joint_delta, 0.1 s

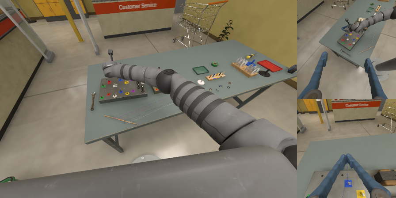R joints 77 -13 -93 45 38 -65 -89, 790 153 153, 87 5 -49, 13 -98 13, 0. L joints 20 79 39 109 -118 135 -79, 378 459 481, 53 -43 -73, -79 -57 -24, 124. Camera 93 -9 618, 59 -7 -80, -12 -99 0

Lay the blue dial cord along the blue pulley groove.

R494496487474493549463500
